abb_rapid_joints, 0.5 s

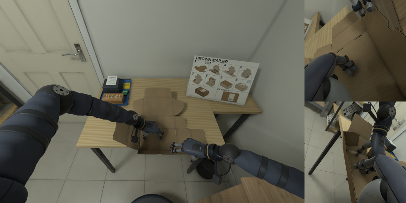R joints 11 62 -54 118 68 -23 -29, 351 -147 75, 11 22 -97, 43 87 25, 94, tips 15 -8 124, 24 101 126, 7 102 125, -10 40 66, -22 39 60. L joints 80 14 -134 77 -33 12 108, 474 -2 17, 1 0 -100, -8 100 0, 73, tips 15 -3 124, 23 -93 125, 6 -88 125, -10 -40 66, -21 -39 60. Torso joints 788. Base. Head 0 48. Camera 122 1 719, 67 0 -74, 0 -100 0
T_ROB_R: MoveAbsJ [10.8,62.2,-54.1,118.2,67.9,-23.2,-29.1], vmax, fine, tool0;
T_ROB_R: g_MoveTo 94.0;
T_ROB_R: Set_thumb [15.0,-7.8,124.2];
T_ROB_R: Set_index [23.5,100.7,125.9];
T_ROB_R: Set_middle [6.6,101.7,125.2];
T_ROB_R: Set_ring [-10.0,40.0,66.1];
T_ROB_R: Set_little [-21.6,39.1,59.7];
T_ROB_L: MoveAbsJ [79.9,13.8,-134.4,77.4,-32.6,12.1,108.1], vmax, fine, tool0;
T_ROB_L: g_MoveTo 72.5;
T_ROB_L: Set_thumb [15.4,-2.9,124.2];
T_ROB_L: Set_index [22.9,-92.7,125.5];
T_ROB_L: Set_middle [6.3,-88.2,124.6];
T_ROB_L: Set_ring [-10.0,-40.2,66.0];
T_ROB_L: Set_little [-21.4,-38.9,59.8];
Set_torso [788.1];
Set_base [0.0,0.0,0.0];
Set_head [-0.1,47.9];

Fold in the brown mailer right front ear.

T_ROB_R: MoveAbsJ [14.7,56.7,-57.4,108.2,76.0,-22.5,-39.3], vmax, fine, tool0;
T_ROB_R: g_MoveTo 93.7;
T_ROB_R: Set_thumb [14.9,-7.8,124.2];
T_ROB_R: Set_index [23.6,102.1,125.8];
T_ROB_R: Set_middle [6.8,101.8,125.4];
T_ROB_R: Set_ring [-10.1,40.2,66.8];
T_ROB_R: Set_little [-21.4,39.2,59.7];
T_ROB_L: MoveAbsJ [76.9,13.6,-133.1,74.1,-33.0,13.6,106.6], vmax, fine, tool0;
T_ROB_L: g_MoveTo 57.6;
T_ROB_L: Set_thumb [12.5,-11.9,125.1];
T_ROB_L: Set_index [24.1,-90.6,125.4];
T_ROB_L: Set_middle [5.4,-97.2,126.6];
T_ROB_L: Set_ring [-10.1,-40.2,66.1];
T_ROB_L: Set_little [-20.5,-38.9,59.8];
Set_torso [786.8];
Set_head [-0.2,48.0];
